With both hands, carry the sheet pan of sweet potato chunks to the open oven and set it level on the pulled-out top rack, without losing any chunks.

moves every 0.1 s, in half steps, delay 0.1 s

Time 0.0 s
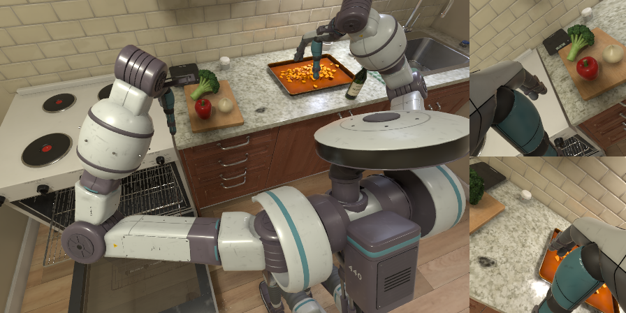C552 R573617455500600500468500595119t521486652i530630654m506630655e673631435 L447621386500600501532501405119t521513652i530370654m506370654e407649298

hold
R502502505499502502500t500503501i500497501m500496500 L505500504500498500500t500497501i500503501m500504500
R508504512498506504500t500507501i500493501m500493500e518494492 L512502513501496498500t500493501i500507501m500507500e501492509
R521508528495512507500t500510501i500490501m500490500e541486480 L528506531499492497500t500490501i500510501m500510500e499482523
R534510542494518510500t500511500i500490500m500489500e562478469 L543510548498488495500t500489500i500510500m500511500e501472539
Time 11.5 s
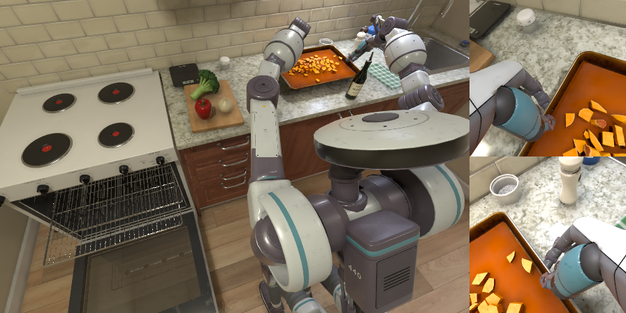C552 R669663558438578496549542576001t522554651i529582655m505569655e690640427 L565663529532594512592473471000t523443650i529417655m505432655e525622410

R484480496 L514480493
Rm501491495
Lt498496498
Rt499507497 L512494498
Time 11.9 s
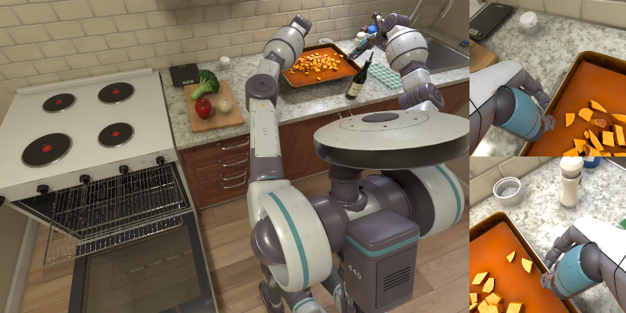C552 R669661557438578496548542577001t522554651i529582655m505569655e689639427 L566661528532594512592473471000t523443650i529417655m505432655e524620410

R484490498
R482484497 L511486494
R483476495 L513478490500500500500e502484494
R480460492501494503500 L511462485e500476496
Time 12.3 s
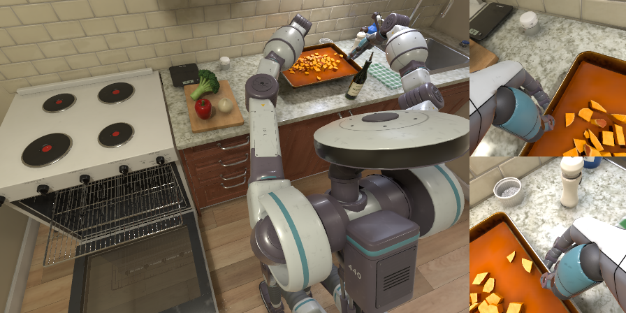C552 R669661557438578496548542577001t522554651i529582655m505569655e689638427 L566661528532594511592472471000t523443650i529417655m505432655e524620410

R479446489t498507498 L510446476501498498500e489470495
R471426486501492503500 L506428466499498497500
R465412481499490502500 L501414455499496497500e473440487
R453406476497486501500t498506497m502490495 L494406446497494497500t500494498m501507497e463434480
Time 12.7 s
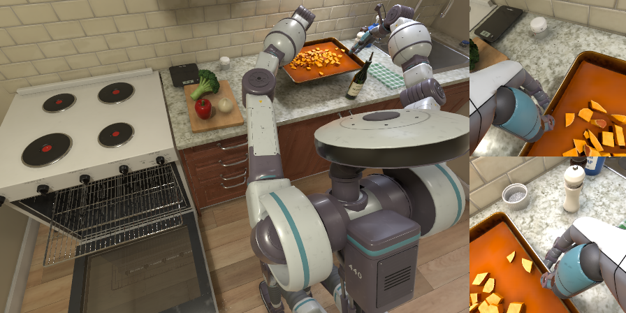C552 R667650556438578494546543578001t522555651i529582655m505569655e688634428 L565650523532594512593472475000t523443650i529417655m505432655e521615409

R443402474496486500500t501509496m501492497 L486402440495492496500e460428477
R432400472496486498500 L475404435495492496500e448424470
R421410465496486498500 L467414428494494498500
R413420460497486501500 L456422428496494498500
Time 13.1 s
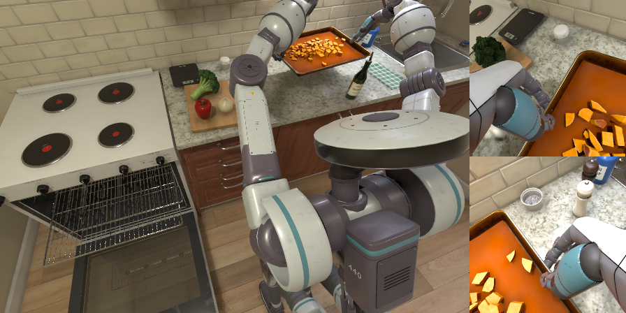C552 R659633551440579487541544580000t523555651i529582655m505570655e682624430 L559633511532594512594470482000t523442650i529417655m505431656e510600404

R405428458499486502500 L447430430497494497500
R396438457499488502500 L438440431497494497500e416468463
R389442454499488502500 L429446432499496497500e415458454
R386448451500490504500 L423452434498498499500e419450445
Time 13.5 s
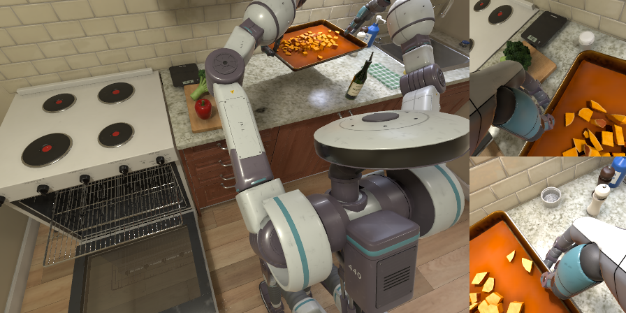C552 R642620544442579482536545582000t523556651i529583655m505570655e680621431 L545620497532594513595469489000t523442650i529416655m505431656e493593397

R384454450500490504500 L419458439498498499500e421464446
R384460452 L416462446e422478448
R383466454 L412468451e423490451
R379470452499494502500 L407472453e426492450
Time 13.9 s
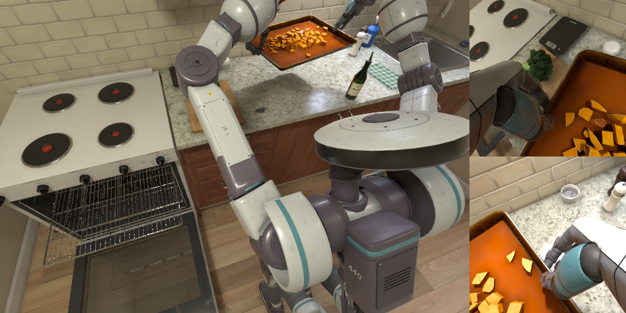C552 R621613535442579481533545583000t523556651i529583655m505570655e678621432 L526613485531594513595469492000t523442650i529416655m505431656e475586386

R380470450 L406472455501502498500
R382472445 L404474454
R385474444500498504500 L406476455500504500500e433504447
R385476442500500504500 L405480457500506500500e437502444
